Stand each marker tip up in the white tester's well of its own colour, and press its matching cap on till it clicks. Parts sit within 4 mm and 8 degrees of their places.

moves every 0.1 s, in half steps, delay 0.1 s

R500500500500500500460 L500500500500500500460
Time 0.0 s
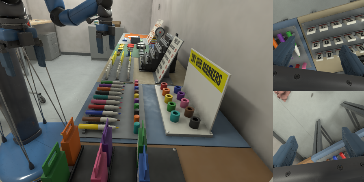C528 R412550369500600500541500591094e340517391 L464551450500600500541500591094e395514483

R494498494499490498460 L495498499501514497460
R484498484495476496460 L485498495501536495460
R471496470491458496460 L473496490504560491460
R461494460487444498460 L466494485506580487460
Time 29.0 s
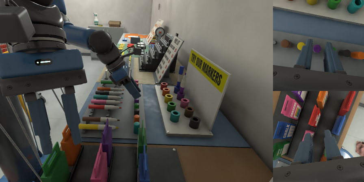C528 R477546286522590462414500450027e392516334 L507573376557582500500500400027e415517430

hold
L500500500
hold
L500506500
L500516500
L502528502
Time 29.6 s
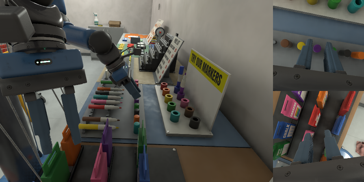C528 R477546286522590462414500450027e392516334 L507574376557582500501500400027e415517430

L502536502500500500473
L502532502
L502520500
L500510500
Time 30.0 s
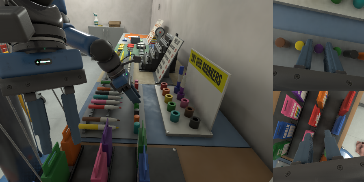C528 R477546286522590462414500450027e392516334 L507581376557582501501500400027e416517429

hold
hold
hold
hold
L500490500
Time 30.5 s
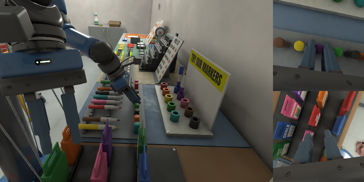C528 R477546286522590462414500450027e392516334 L507582376557582500501500400018e416517429

L502476502
L514454505500498500500
L531440511500496500500
L554434519500496500500
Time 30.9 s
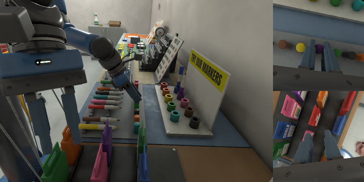C528 R477546286522590462414500450027e392516334 L508577377557582501501500400018e416517429

L573436526500496500500
L581438529500496500500
L585438531500496500500
L585440532500494500500
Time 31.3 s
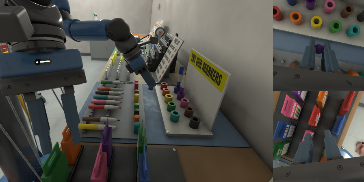C528 R477546286522590462414500450027e392516334 L523563382557582502504500400018e423516425

L585444532
L583452531502496498500
L579460529500496498500
L558474521
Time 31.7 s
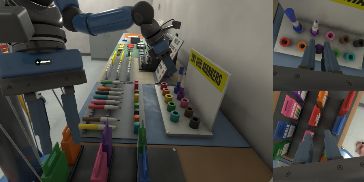C528 R477546286522590462414500450027e392516334 L542550389557582504508500400018e438511421

L535486513500498500500
L515494507
L504496502
hold
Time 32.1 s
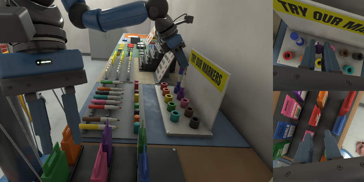C528 R477546286522590462414500450027e392516334 L552547392557582505509500400018e445508420

hold
hold
hold
L512504499
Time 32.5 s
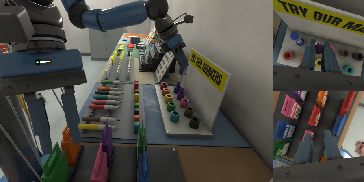C528 R477546286522590462414500450027e392516334 L551547392557582505509500400018e445508420

L524508500
L522514500
L514522499
L506530499
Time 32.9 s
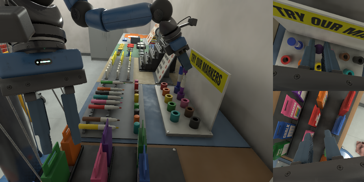C528 R477546286522590462414500450027e392516334 L555549392557582505509500400018e448507419

L500534502
L498540502500500502500
L498542500500500504500
L496536500501500506500
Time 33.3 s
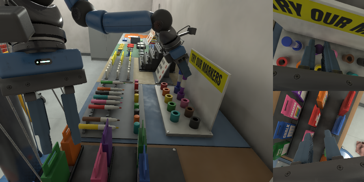C528 R477546286522590462414500450027e392516334 L556556392557582505509500400018e449506419

L496540500
hold
L496542502
hold
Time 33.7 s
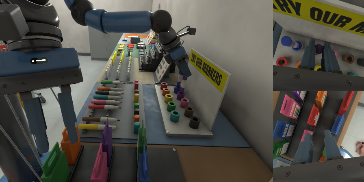C528 R476545286523590462414501449027e392516334 L556556392557582506509500400018e450505419

hold
L496522502498500504510
L498506502500500502509
L500502502500500500500
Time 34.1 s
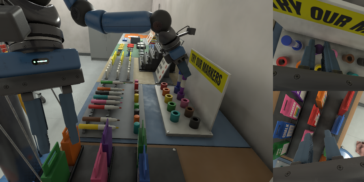C528 R477546286522590462414500450027e392516334 L556556392558582506509500400018e449506419

hold
hold
hold
hold
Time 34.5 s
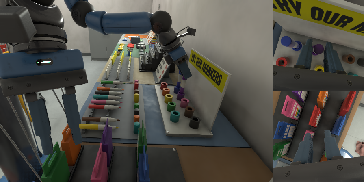C528 R477546286522590462414500450027e392516334 L556557392557582505509500400027e448507419

hold
hold
hold
hold
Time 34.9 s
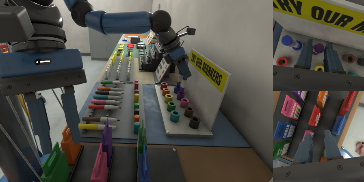C528 R477546286522590462414500450027e392516334 L556557392557582505509500400027e448507419

hold
hold
hold
hold
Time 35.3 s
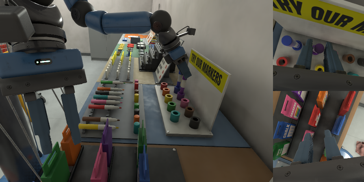C528 R477546286522590462414500450027e392516334 L556557392557582505509500400027e448507419

hold
hold
hold
hold
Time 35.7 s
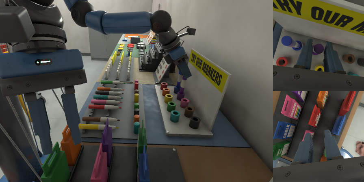C528 R477546286522590462414500450027e392516334 L556557392557582505509500400027e448507419

R500500518500494500500 L488484499500498502500
R500502542502486502500 L472468499500494502500
R498502570502474504500 L442466497498490500500
R498504595504466504500 L413474498498488502500
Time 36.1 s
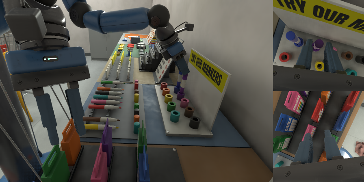C528 R478546292524590465418500443027e390515333 L551552392557582507512500401027e446508419

R497504605504464504500 L398482501500486502500
R498504607504462504500 L392490502500486502500
R500506606507462505500 L390494502498484502500
R500508606507464505500 L392496500498484502500
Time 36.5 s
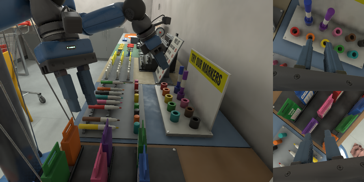C528 R477547315530592474437499422027e383514328 L529548392555583512523499403027e431514423

R501516602507466509500 L392496502498484504500
R501528596507468515500 L396496509498484504500
R498542591508470521500 L415498534498482504500
R498550587508474527500 L435500564498480504500
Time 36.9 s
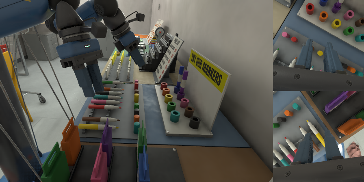C528 R477552337526595486459498409027e387515321 L506547394551584517534498406027e416517430

R498552585509474529500 L452500589498476504500
R499552582509474529500 L463500604498474504500
R499552582508476527500 L469500607498476504500
R497552583508476527500 L467500607498476504500
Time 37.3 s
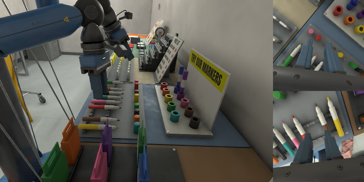C528 R476564356507600494478496403027e400517324 L495547414545586524551498414027e404517438

R495552579508476527500 L467498607498474504500
R496548573506476526500 L467498605500474504500
R499538556506482520500 L467500607500474504500
R499526538505488514500 L467500607498476504500
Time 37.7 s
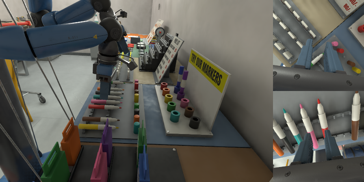C528 R476575373487599498497498400027e413517331 L488547438537588531566498425027e393516440

R500512518503494508500 L467498605498476502500
L467498605500474502500
R498500498 L467498605500474504500
L467498603500476504500
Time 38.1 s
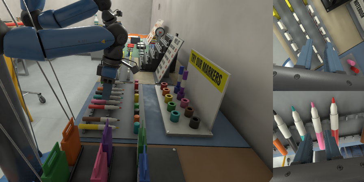C528 R475577376482598499500499400027e418517334 L481547461529589535579498439027e387515435

R500500500 L475498585500480504500
L485500560500486502500
L493500533
hold
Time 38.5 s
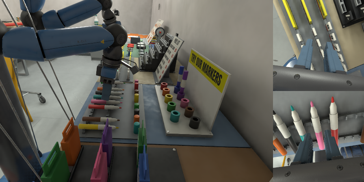C528 R475578376482598499500500400027e418517334 L476546477522590538587499450027e390515429

hold
hold
hold
R498514500501500506500
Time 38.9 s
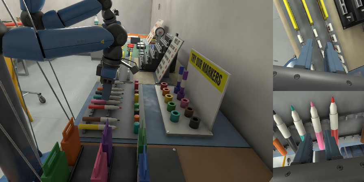C528 R475577376482598500500500400027e418517334 L476546478522590538587500450027e391515429

R498530500501500514473
R498534498501500516500
R498530498501500514500
R496518500501500508500
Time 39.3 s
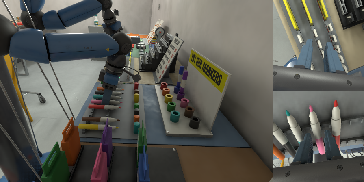C528 R475584376473596500500500400026e422516335 L476546478522590538587500450027e391515429

hold
R498502500
hold
hold
R502490500499500494500
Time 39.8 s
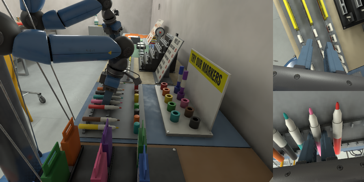C528 R475585376471596500500501400015e423516336 L476546478522590538587500450027e391515429

R506474499499500486500 L500500500
R512452499498502476500
R518438500499502468500
R534438501499502462500
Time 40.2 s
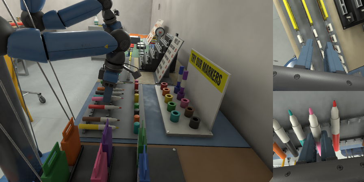C528 R476579376481598500500500400015e419517334 L476546478522590538587500450027e391515429

R550448502499502462500
R562456500499502462500
R568460502499502462500
R570466502499502462500
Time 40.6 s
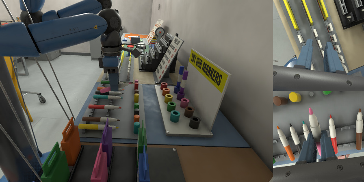C528 R486567376510599499498499400015e415517332 L475546478522590538587500450027e391515429

R570472502499502462500
R572482502497502462500
R576494501499502462500
R578498501499500462500
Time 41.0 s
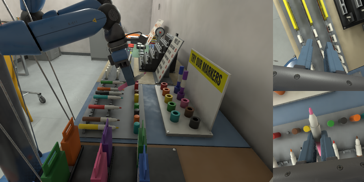C528 R502561376538593497496498400015e415517333 L476546478522590538587500450027e391515429

R578500501499500462500
R578500501498502460500
R578498499498502460500
R578496499499502462500
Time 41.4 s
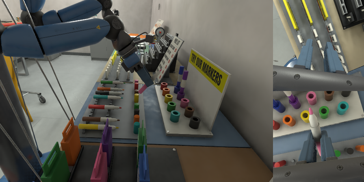C528 R520561377563578496495498400015e417517334 L476546478522590538587500450027e391515429

R576498499499502462500
R576498501499502462500
R574498501499502462500
R574500499499502462500
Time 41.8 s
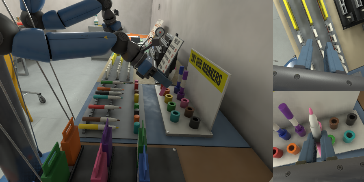C528 R537560377583556494493499400015e423516337 L476546478522590538587500450027e391515429

R570504500499502464500
R554504501499502472500
R536502501500500482500
R518502498501500492500
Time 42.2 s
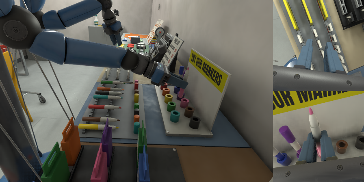C528 R552560377594533492492500400015e433513343 L476546478522590538587500450027e391515429

R504500498
hold
hold
hold
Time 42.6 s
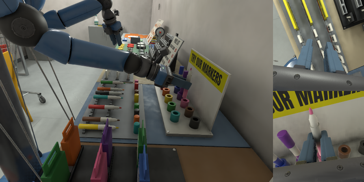C528 R555560377595529492492501400015e435512344 L476546478522590538587500450027e391515429

hold
R504502502
R508506501
R508512499
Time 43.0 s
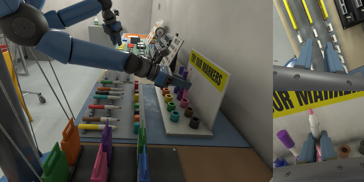C528 R555561377595529492492501400015e436512344 L476546478522590538587500450027e391515429

R506520501
R504532502
R502540500498500500512
R500534500
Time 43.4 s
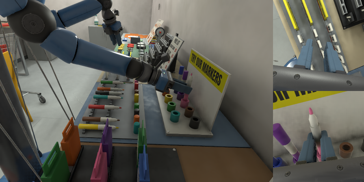C528 R556567377595529492492500400015e440510346 L476546478522590538587500450027e391515429

R500522500
R498510500
R500502500
hold
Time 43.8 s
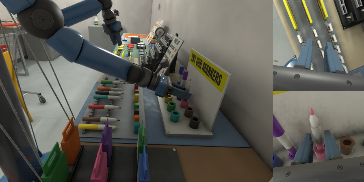C528 R556571377595529492492500400027e444508349 L476546478522590538587500450027e391515429

hold
hold
hold
R488496501500498502500
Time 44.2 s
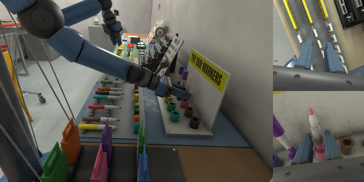C528 R557571377595529492492500400027e444507349 L476546478522590538587500450027e391515429

R472492503500498504500
R448486505501498510500
R429480510501498514500
R422480527500496518500
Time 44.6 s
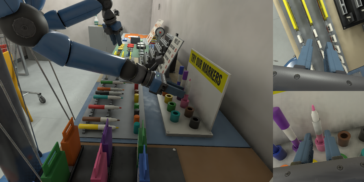C528 R548569378593535493493500400027e435512345 L476546478522590538587500450027e391515429

R424484545500494522500
R429492565500492526500
R435498580499492530500
R436498588499492530500
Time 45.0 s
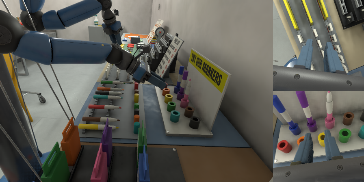C528 R531566389586551498498499400027e423516340 L476546478522590538587500450027e391515429

R436498590501492530500
R436500588501492530500
R437506586499492530500
R443518579499494530500
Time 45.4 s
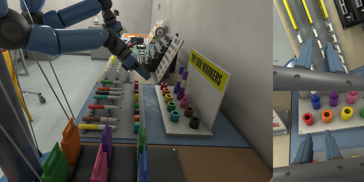C528 R517566409572569503505499400027e423515345 L476546478522590538587500450027e391515429

R452530567501494528500
R466530547502496520500
R480524528501498512500
R491512511501498506500
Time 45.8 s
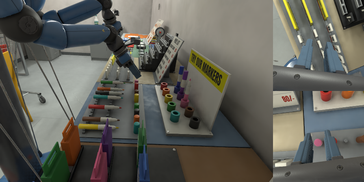C528 R507572422559581505509500400027e427512354 L476546478522590538587500450027e391515429

R498502502
hold
hold
R500508500
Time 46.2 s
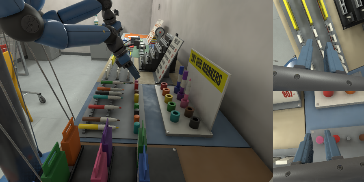C528 R506573422557582506509500400027e427511355 L476546478522590538587500450027e391515429

R500518500
R502528500
R502536500498500502473
R500532498
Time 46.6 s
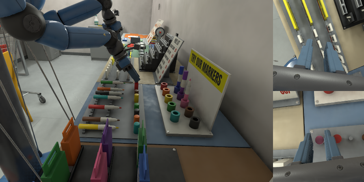C528 R507578423557582505509500400027e428511356 L476546478522590538587500450027e391515429

R500522500500500500500
R500510500
hold
hold
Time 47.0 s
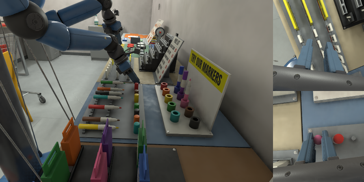C528 R507582423557582505509500400018e429510357 L476546478522590538587500450027e391515429

R498490498
R502470498
R520446498500502500500
R537432493500504500500
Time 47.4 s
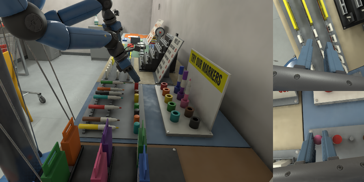C528 R508577422557582505509500400018e429511356 L476546478522590538587500450027e391515429

R554436475500504500500
R566448452500504500500
R566456434500504500500
R565460422500504498500
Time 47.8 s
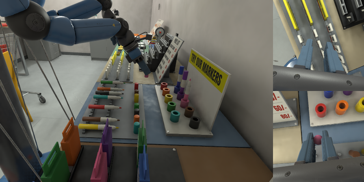C528 R520564415557582504506500400018e432510355 L476546478522590538587500450027e391515429

R563460418500504498500
R561460420
R561462420498504500500
R563462420
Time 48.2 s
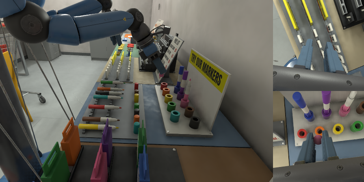C528 R534555397557582502504500400018e436511349 L476546478522590538587500450027e391515429

R565462424500504500500
R566466430
R551476445
R533484463500502498500
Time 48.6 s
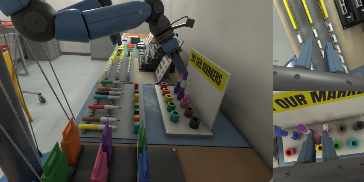C528 R549548381557582501501500400018e443509345 L476546478522590538587500450027e391515429

R515490483
hold
R500498500
hold
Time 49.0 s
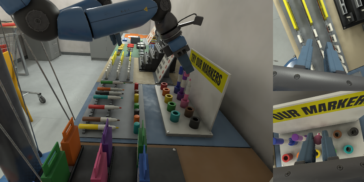C528 R552546377557582501501500400018e445508344 L476546478522590538587500450027e391515429

R502500500
R512502501
R522506502
R520516500
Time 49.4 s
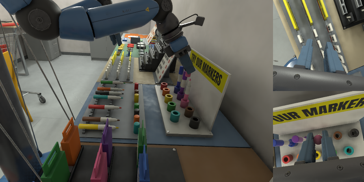C528 R554546377558582500501500400018e446507345 L476546478522590538587500450027e391515429

R512524501
R504530502
R500536500
R498542500500500502500
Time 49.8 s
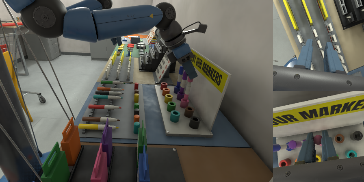C528 R556552377557582500501500400018e449506345 L476546478522590538587500450027e391515429

R498542500499500506500
R496536498
R494542499501500508500
R496542496
